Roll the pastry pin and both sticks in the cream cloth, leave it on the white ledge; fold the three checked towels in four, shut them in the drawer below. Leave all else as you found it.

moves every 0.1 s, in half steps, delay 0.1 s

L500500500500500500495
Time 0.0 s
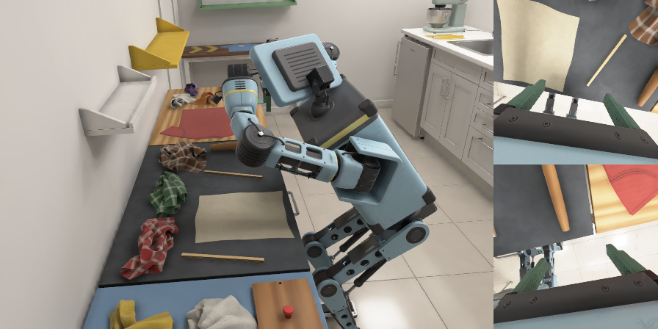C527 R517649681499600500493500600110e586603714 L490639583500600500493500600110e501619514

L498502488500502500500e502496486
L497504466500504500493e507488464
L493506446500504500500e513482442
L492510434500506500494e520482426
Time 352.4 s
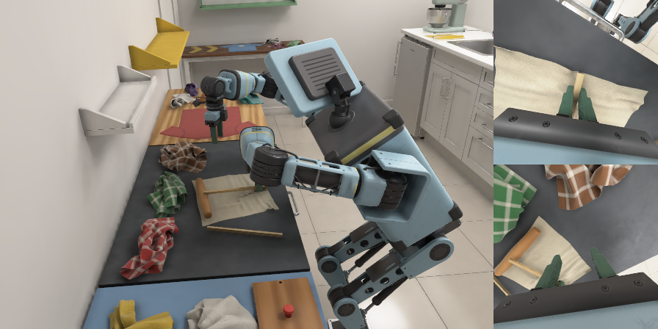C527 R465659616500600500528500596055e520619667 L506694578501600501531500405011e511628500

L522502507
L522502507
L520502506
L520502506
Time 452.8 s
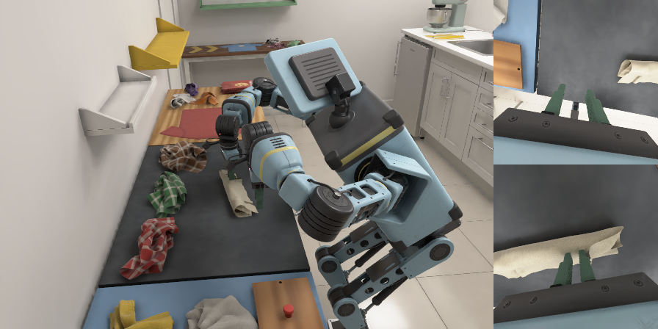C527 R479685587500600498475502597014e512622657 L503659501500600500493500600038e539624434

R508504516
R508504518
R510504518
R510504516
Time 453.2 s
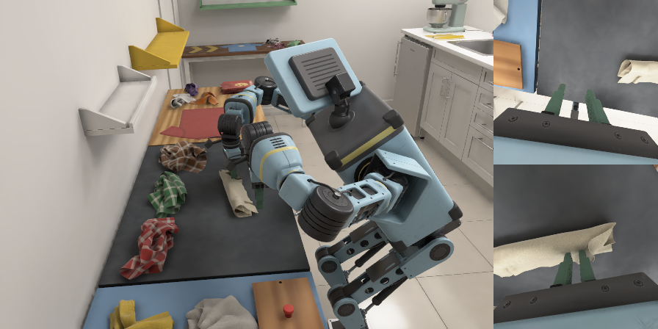C527 R481686590500600498475502597014e514623660 L503659501500600500493500600038e539624434

R510506516
R510506516
R508506516
R508506516
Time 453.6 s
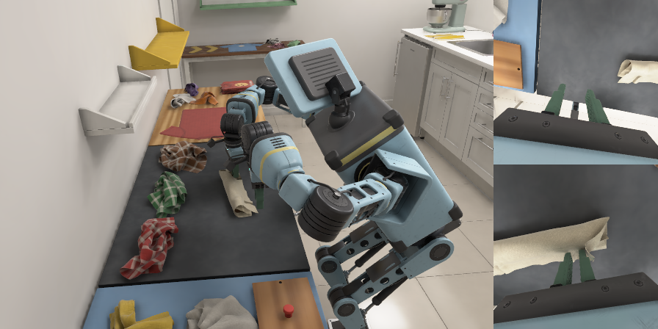C527 R483687594500600498475502597014e516624664 L503659501500600500493500600038e539624434

R508508516
R510508516
R510508516
R508506516
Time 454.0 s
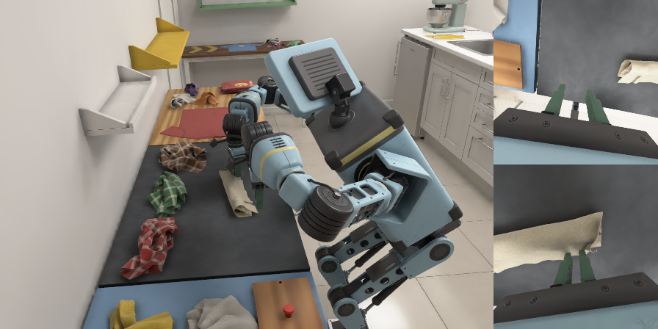C527 R485689597500600498475502597014e518625667 L503659501500600500493500600038e539624434

R510506516
R512508518e512498514
R511508520
R511506522
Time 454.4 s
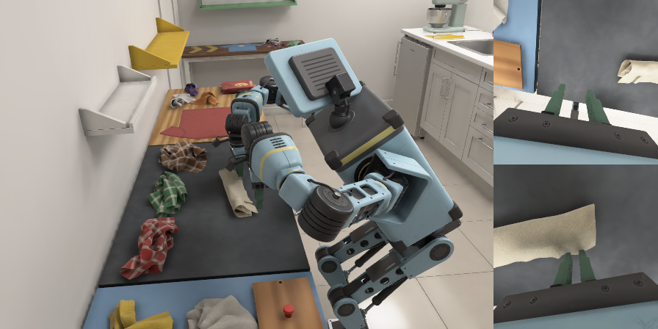C527 R487691601500600498475502597014e520626671 L503659501500600500493500600038e539623434

R511506522
R511508522
R511506520
R512506516
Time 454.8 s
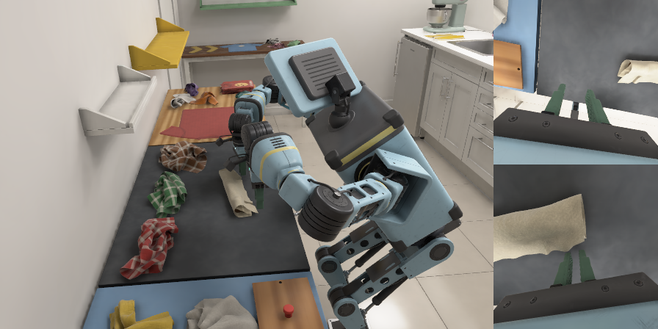C527 R490692606500600498475502597014e524627676 L503659501500600500493500600038e539624434

R508504514
R504502510
R502502506
hold
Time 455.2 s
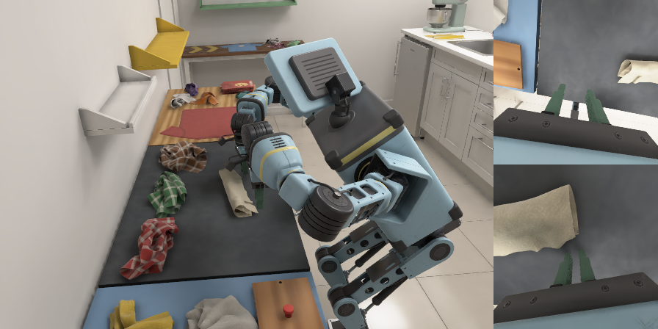C527 R491693609500600498475502597014e526628678 L503659501500600500493500600038e539624434

hold
hold
R504484502502494500504
R506468504502488500509
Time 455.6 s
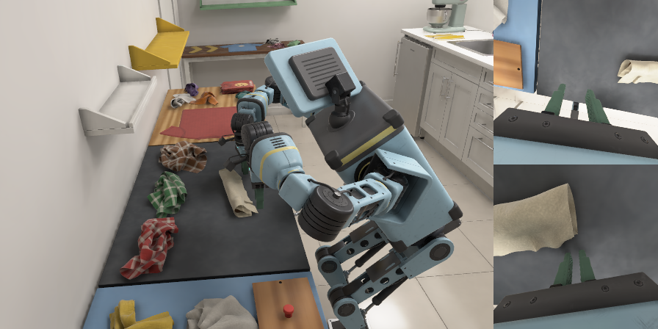C527 R492692609500600499473501596015e526628678 L503659501500600500493500600038e539624434

R506460504502486500500
R504460504502486498505
R502466502502480498500
R500472496502474500505e500484494
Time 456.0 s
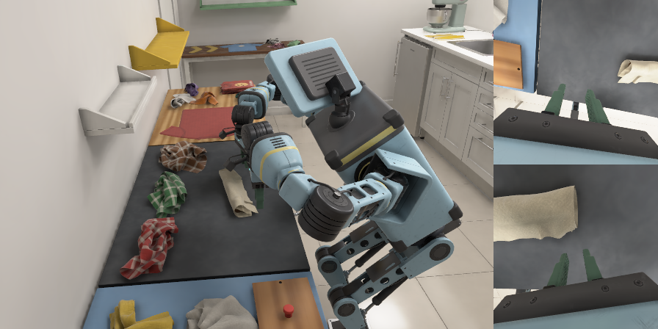C527 R493683610500600500461500592028e527625678 L503659501500600500493500600038e539623434

R496476488500472500500e496486492
R494478484500470498505e490488486
R495480478500468498500e487486480
R493482472500468500505
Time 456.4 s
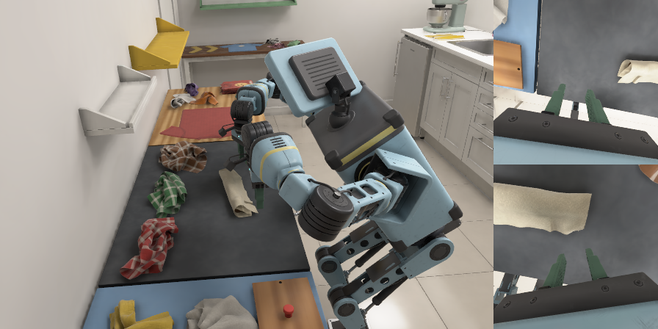C527 R492678606501600500441500580038e525622675 L503659501500600500493500600038e539623434

R491482468500468500500
R489484466500468500506
R489488464500470500500
R491490464500470500505
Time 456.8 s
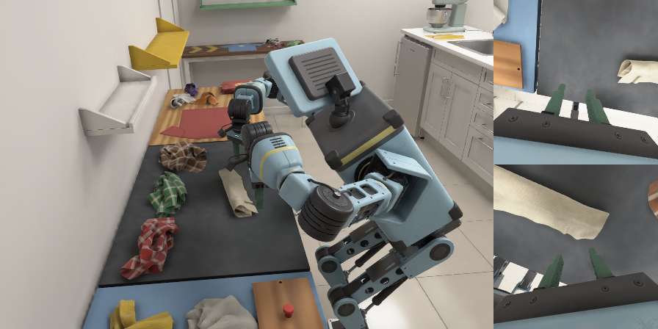C527 R489675599500600500423500564049e521620669 L503659501500600500493500600038e539623434

R491492466500468500500
R491494466500468500504
R491498466500468498500
R491500466500468500503e483496470
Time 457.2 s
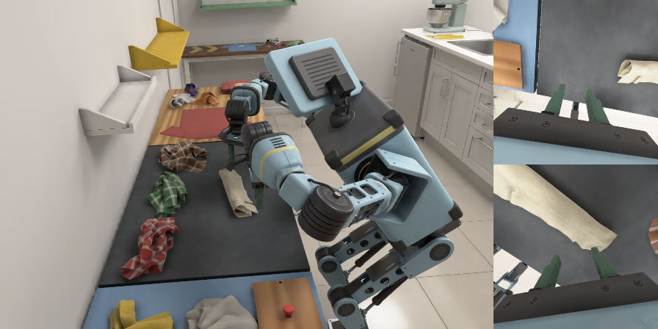C527 R487673591500600500409500543058e516620662 L503659501500600500493500600038e539623434

R489504466500470500500e485494470
R489504462500470500504
R489506460500468500500
R489508460500468500504
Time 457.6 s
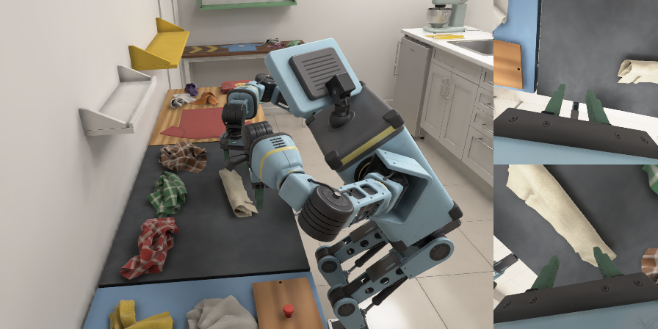C527 R485674583500600500402500519065e512620654 L503659501500600500493500600038e539624434

R491508462500468500500
R491506464500468500503
R491508466500470500500
R491508470500470500504
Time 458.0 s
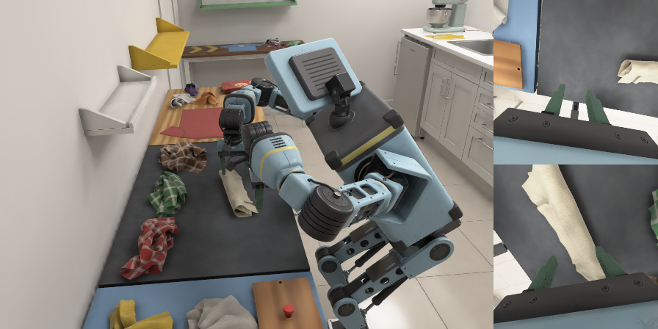C527 R483676575500600501400500495072e508622647 L503659501500600500493500600038e539624434

R495506476500468500500e493502480
R496506484500470500500e496500488
R498504492500482500500
hold
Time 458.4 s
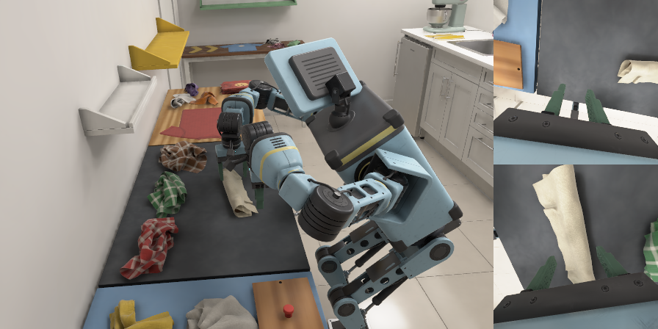C527 R482677571500600501403500475076e507622643 L503659501500600500493500600038e539624434

hold
hold
R498508500500500494495
R496518500502500490491
R494526500502500488500
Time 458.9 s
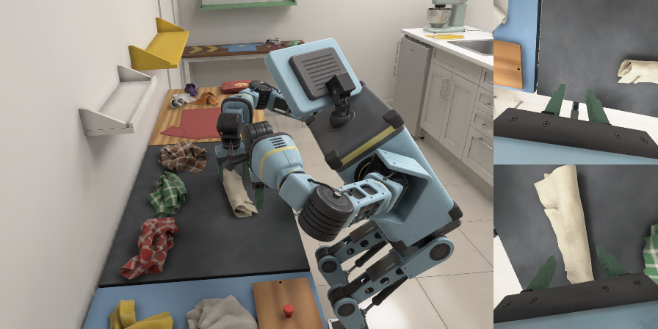C527 R481679571503600501403503475067e506624642 L503659501500600500493500600038e539624434

R494528500502500488495
R496524500502500488500
R498518498502500490500
R498510498502502494500
